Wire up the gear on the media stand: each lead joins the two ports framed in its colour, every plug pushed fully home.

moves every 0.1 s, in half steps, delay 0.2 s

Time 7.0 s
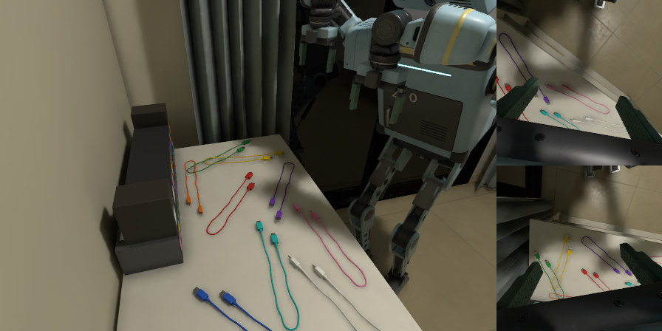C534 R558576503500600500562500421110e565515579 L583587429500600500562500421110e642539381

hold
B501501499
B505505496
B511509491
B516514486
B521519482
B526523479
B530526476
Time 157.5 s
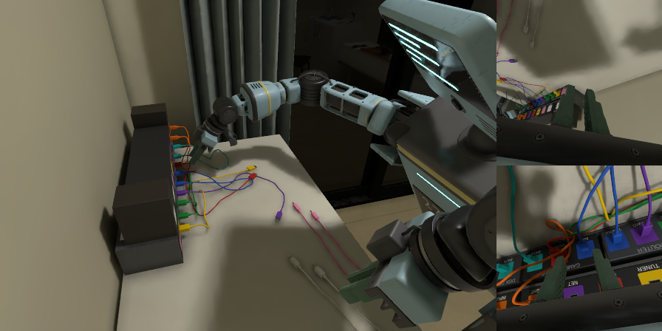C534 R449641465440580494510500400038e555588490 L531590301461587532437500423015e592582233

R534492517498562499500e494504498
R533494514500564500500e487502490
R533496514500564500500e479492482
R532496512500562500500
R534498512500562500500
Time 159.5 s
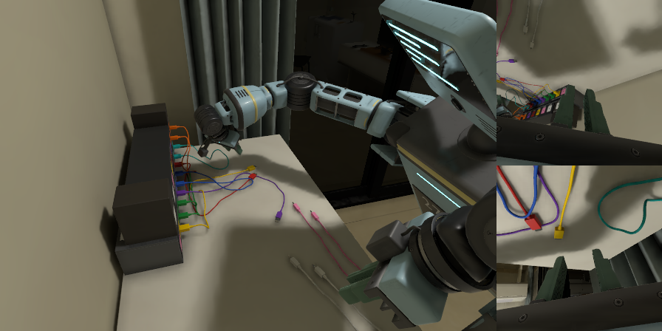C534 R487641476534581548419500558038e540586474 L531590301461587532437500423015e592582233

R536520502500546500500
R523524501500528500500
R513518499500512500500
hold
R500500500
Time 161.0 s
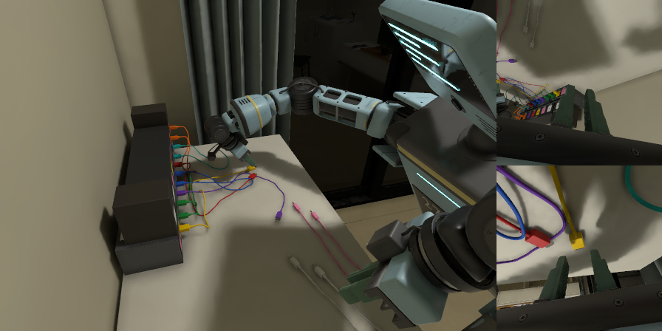C534 R500658479550581531447500585032e544593480 L531590301461587532437500423015e592582233

R500522500
R500514500e493500495
hold
hold
hold
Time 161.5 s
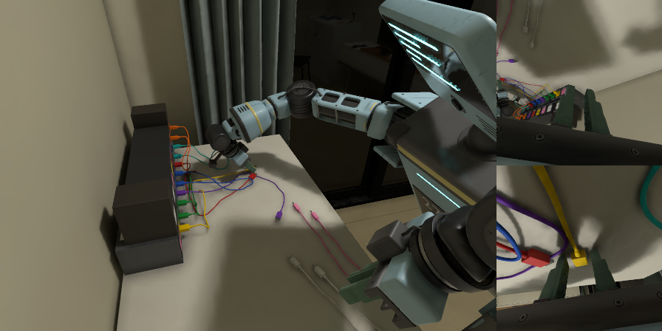C534 R500663479550581531447500585031e544594479 L531590301461587532437500423015e592582233

R500504500500500500477
hold
hold
hold
hold
hold
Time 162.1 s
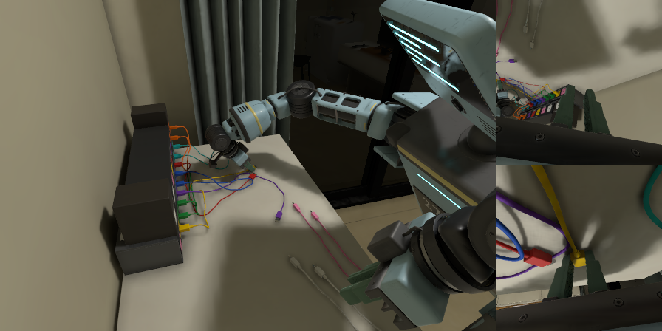C534 R500663479551581531447501585018e543594479 L531590301461587532437500423015e592582233

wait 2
R498490504501498503500
R497472503499492502500
R490452498500474500500
R482442490501456498500
R476446485501446498500
R472458484500444500500
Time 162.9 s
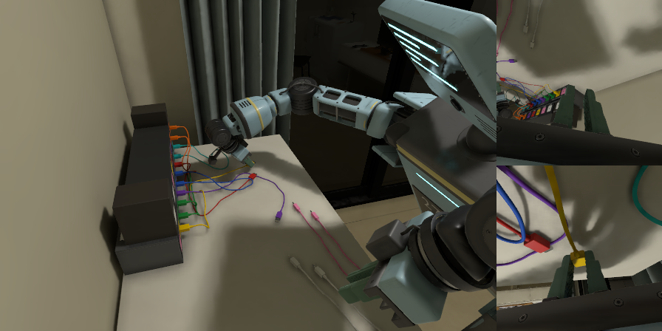C534 R499656479545581537436500577018e544592480 L531590301461587532437500423015e592582233

R472466484500442500500e503474499
R470470483500444500500
R469474480500444500500
R469478480500444500500
R469480480500442500500
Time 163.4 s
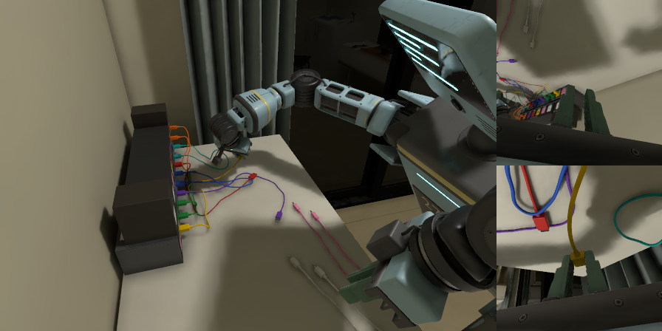C534 R491646474520581555406500535018e545585481 L531590301461587532437500423015e592582233

R470482478500442500500
R469482476500444500500e513486510
R469484476500444500500
R469484476500444500500
R469484476500444500500
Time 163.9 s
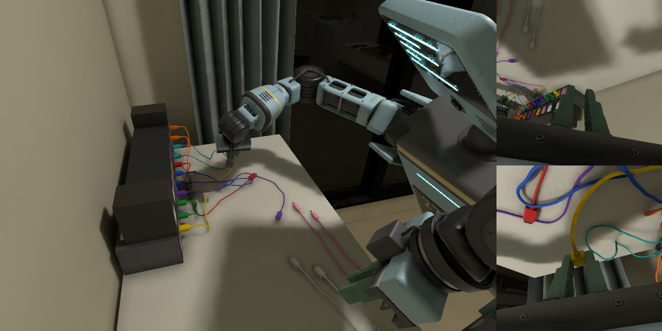C534 R483641468489581558402500482018e548583483 L531590301461587532437500423015e592582233

R470484474500442500500
R471484472501442498500
R471484472501442498500
R471484472498444499500
R471484470498444499500
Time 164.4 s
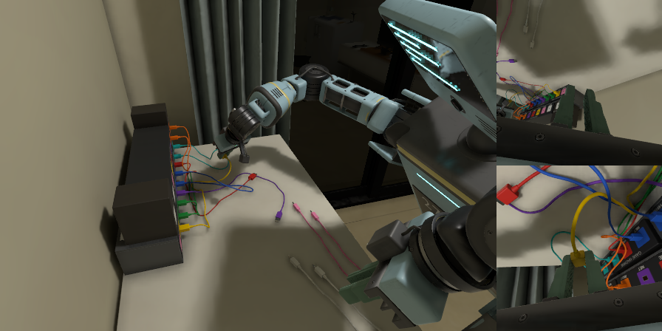C534 R475636461461581545425501434018e553583487 L531590301461587532437500423015e592582233

R472486468500442500500
R469486465500442500500
R469486467500442500500
R465488465500442500500
R464492463500444500500
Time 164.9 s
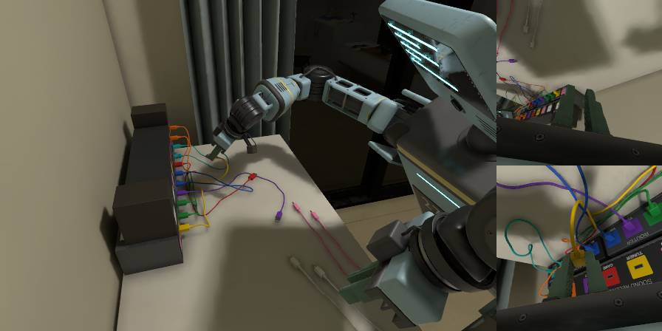C534 R466632452443581515474500403018e557585491 L531590301461587532437500423015e592582233

R458498460500444500500
R455504463500446500500e479494482
R461512474500462500500
R471514486500480500500
R485510494500492500500
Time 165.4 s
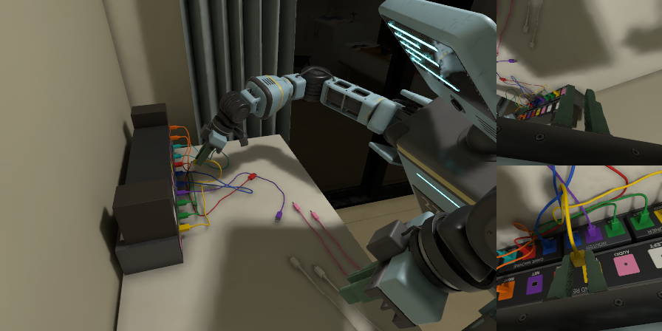C534 R456631443442581489519500402018e554584489 L531590301461587532437500423015e592582233

hold
hold
hold
R486500496
R473500491
R465500489502500501500
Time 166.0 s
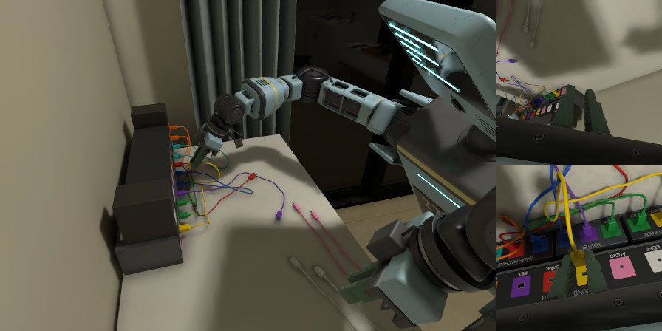C534 R453633442443581486524500403018e552584487 L531590301461587532437500423015e592582233

R463498491
R467498490
R475500493
R480500496
R486500496
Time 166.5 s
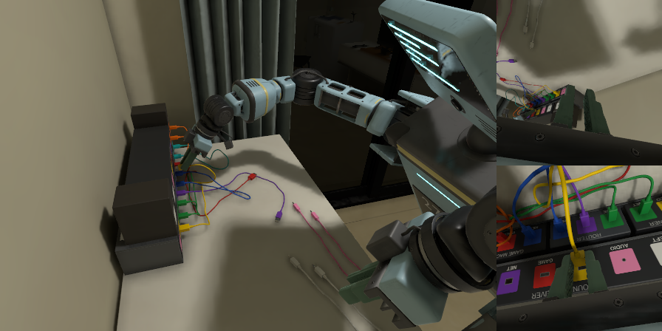C534 R445633439443581486525501403018e545584480 L531590301461587532437500423015e592582233

R492502499
hold
R496502498499500502500
hold
hold
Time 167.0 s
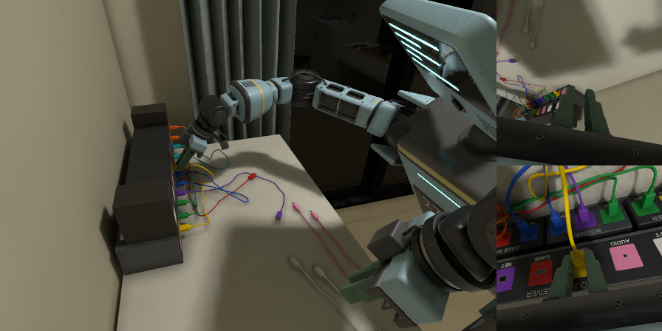C534 R442632439443581486524501403018e543584478 L531590301461587532437500423015e592582233

R490500498
R485500496
R481502494
R478502495
R480502496
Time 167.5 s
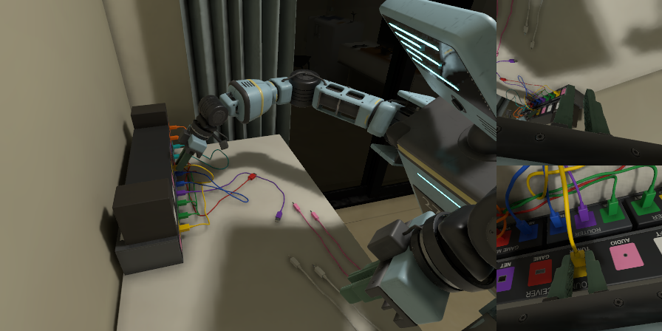C534 R441632438443581486524500403018e542584477 L531589301461587532437500423015e592582233

R478502495
R476502494
hold
hold
R488502497e502494501
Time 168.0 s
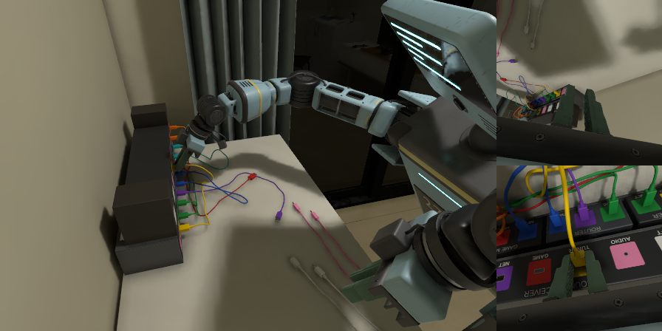C534 R441632438444582486524500403018e542584476 L532589301461586532437500423015e592582233

R498502499500500504513
R501502498
hold
R500500500499500502500
hold
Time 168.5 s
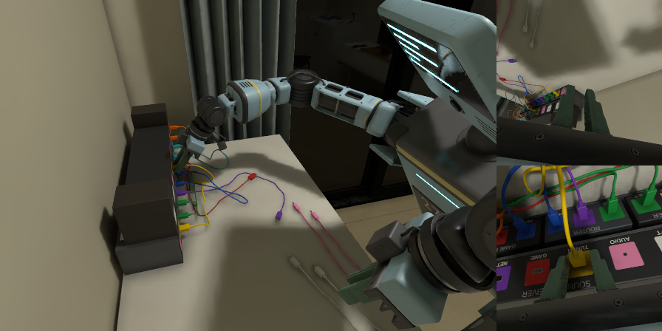C534 R440633438443581486525501403031e542583477 L530590300461587532437500423015e592582233

hold
hold
hold
R518484508500506500507
R538472514500516500500
R550470519501534498500
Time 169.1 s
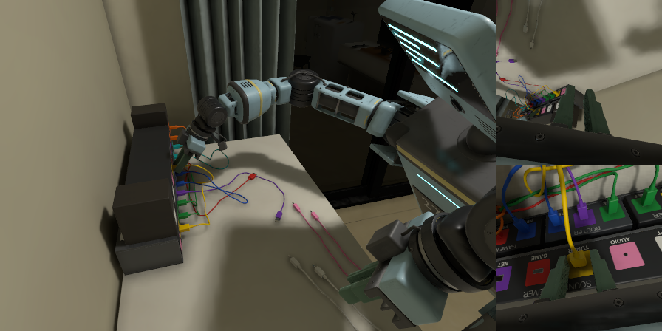C534 R441633438442581486524501403031e543584477 L531590301461587532437500423015e592582233

R555480524499552497500
R554490527499560497500e515480511
R550498526499562497500
R548504525499562497500
R547510522499562497500
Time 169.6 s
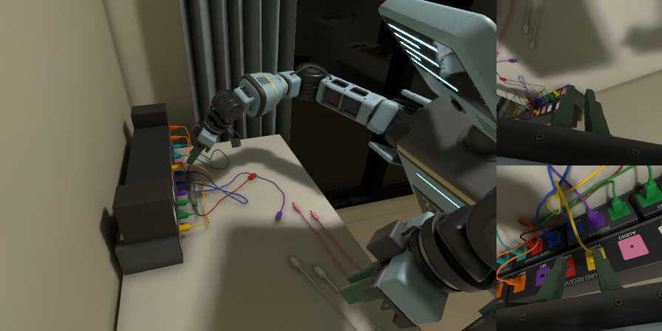C534 R453627443442581506490500401038e549580483 L531590301461587532437500423015e592582233

R543510521499562497500
R543512521499562497500e487490484
R543514521499562497500e485490480
R542516518496562498500e486496483
R542516518496562498500e484500482
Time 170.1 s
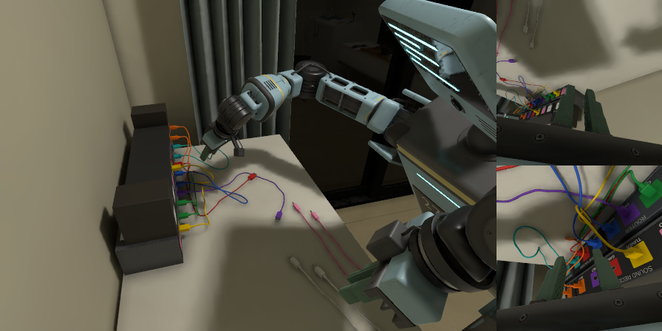C534 R467630450459583538433500426038e547577480 L531590301461587532437500423015e592582233

R542516518498562499500
R543518516498562499500
R546518515496562498500
R546518515496562498500
R546518513497562501500e495504496
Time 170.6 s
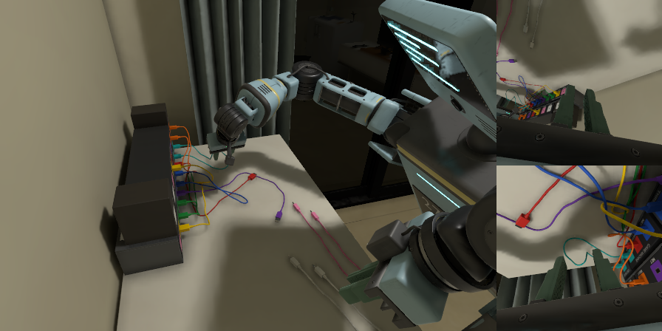C534 R477634455483584551405500469038e544578477 L531590301461587532437500423015e592582233

R548522514497562501500
R550524515497562501500
R554530517497560501500
R553532514497556501500
R541534511497542501500
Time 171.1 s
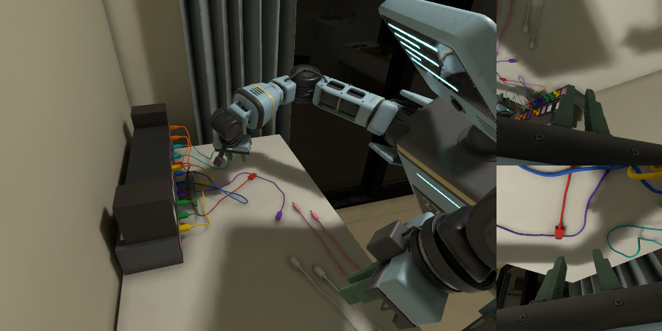C534 R492640459516586549405500532038e544582479 L531590301461587532437500423015e592582233

R527532507497524501500e510510513
R514520504500510500500
hold
hold
hold
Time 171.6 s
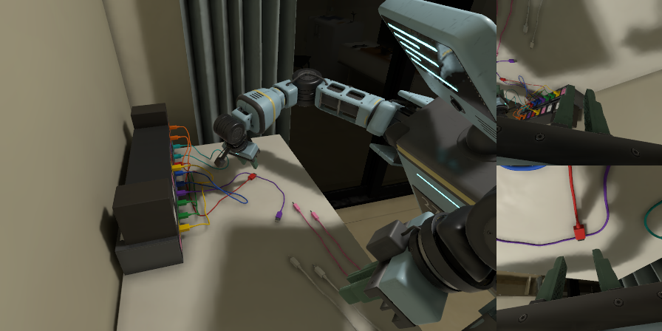C534 R500647461528587542417500556038e546585482 L531590301461587532437500423015e592582233

R502510510498504499494
R505520519498508499500
R507534520500508500500
R503544512500506500500
R501550507
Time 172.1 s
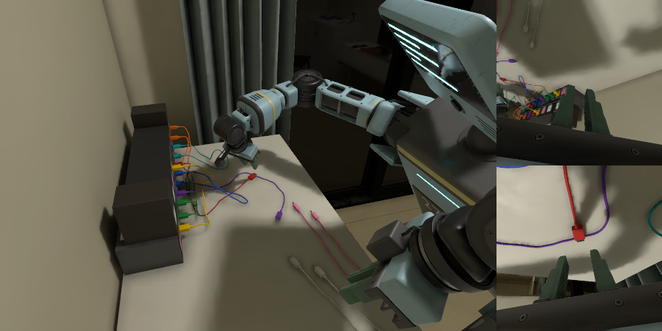C534 R500650464530587540419501559032e547586482 L531590301461587532437500423015e592582233

R500548504
R501540503
R499532502
R500520500
R500512500
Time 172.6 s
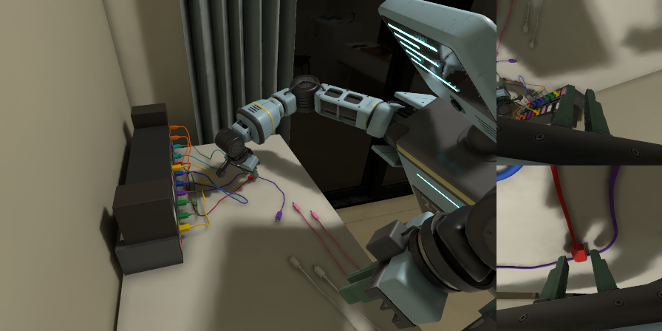C534 R501662465531587539420501561032e546591482 L531590301461587532437500423015e592582233

hold
R500504500
hold
hold
R500504500500500500477
Re497492497
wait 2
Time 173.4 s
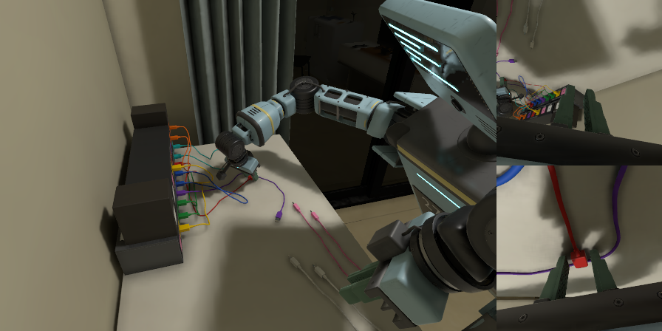C534 R501663465531587539420501561024e546592482 L531590301461587532437500423015e592582233

hold
hold
R500504500
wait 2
R500488500499498502500
R496472500499492502500
R487452501500474500500
R478442501501454498500
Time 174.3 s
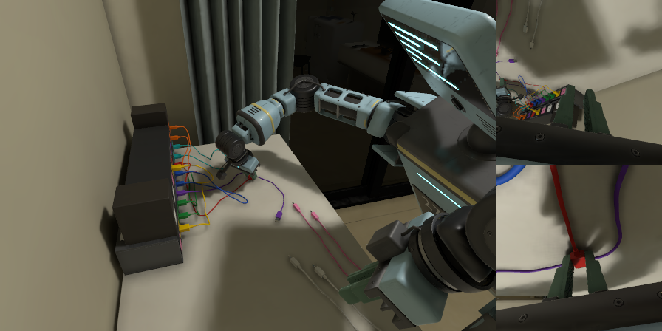C534 R501662465530587540420500560018e546590482 L531590301461587532437500423015e592582233

R467444501500444500500
R462454501500442500500
R462464501500442500500
R463470499502442501500e510484507
R461472499502440501500e508486506
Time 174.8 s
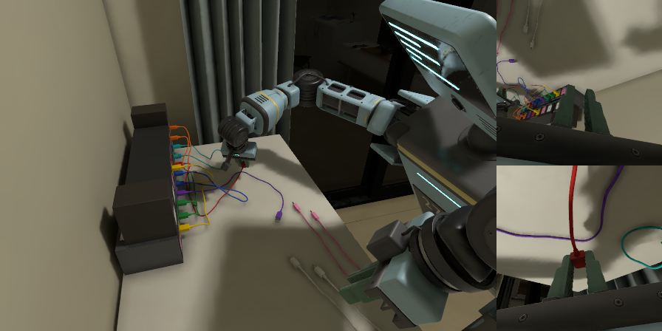C534 R493649466510587548402500519018e548586484 L531590301461587532437500423015e592582233

R460474496501440498500e513490510
R460476496500442500500e516494513
R462480497500442500500e516496513
R461478494500440500500
R461480494500440500500
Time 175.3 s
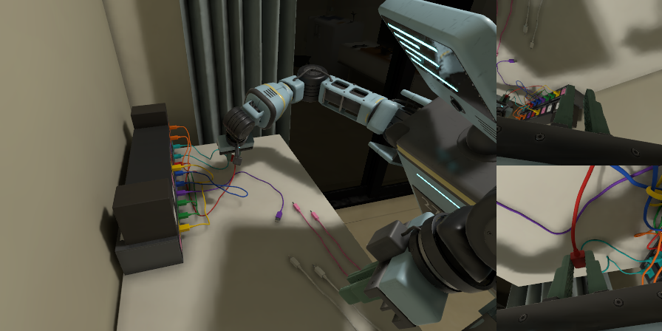C534 R483642465482587547406500465018e551583486 L531590301461587532437500423015e592582233

R461480494500442500500
R464482493501442498500
R462480492500440500500
R460482492500440500500e515498511
R460482492500442500500
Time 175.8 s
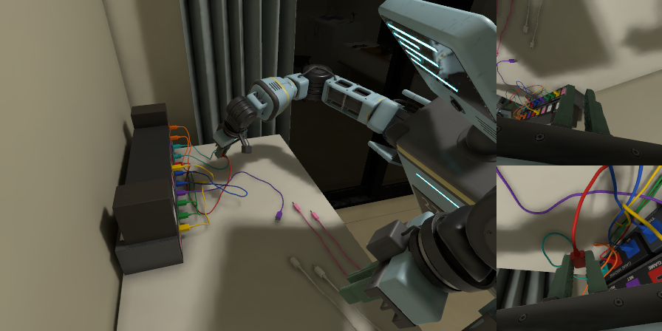C534 R472636463461587531439501421018e556584490 L531590301461587532437500423015e592582233

R459482489500442500500
R457486488501440498500
R455488489501440498500
R447492486500442500500
R445502485500444500500
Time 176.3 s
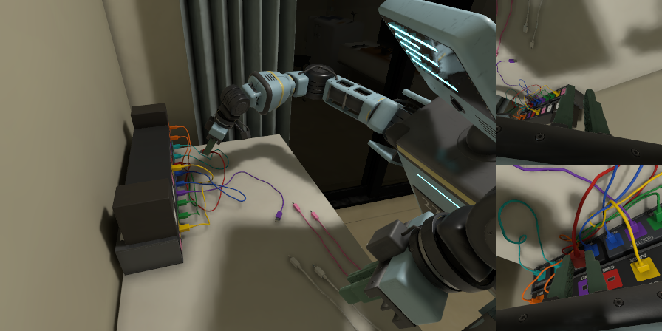C534 R461632460451587506489501401018e558584491 L531590301461587532437500423015e592582233

R454510487500460500500
R467514490499480502500e476498479
R485510496501492503500
R496502498502498501500
hold
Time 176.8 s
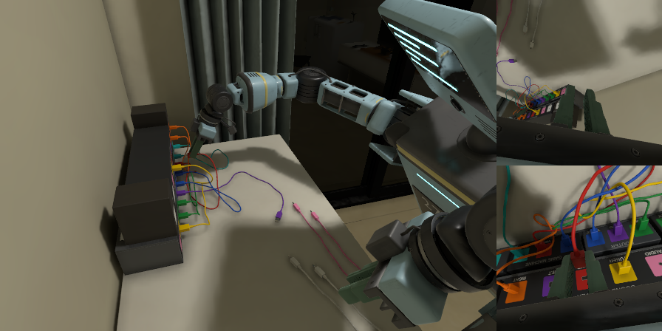C534 R449633457451587488524500403018e550584485 L531590301461587532437500423015e592582233

hold
R487500499
R472498494
R462498492
R463498491
